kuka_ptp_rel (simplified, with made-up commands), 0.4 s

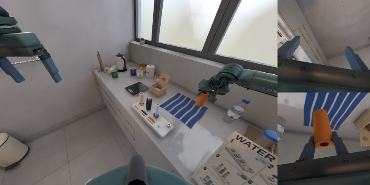R joints 102 69 -104 106 -113 71 -117, 526 -386 266, 46 -18 -87, 36 93 -1, 41. L joints 143 61 -113 103 -61 108 -138, 380 316 461, 0 0 -100, 0 100 0, 110. Torso joints 467. Base. Camera 116 -1 607, 79 -1 -62, -1 -100 0

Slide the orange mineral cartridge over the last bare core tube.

R: PTP_REL {A1 0.33, A2 -10.14, A3 -0.20, A4 1.55, A5 2.08, A6 -2.35, A7 -1.48}
R: GRIP(30.2)
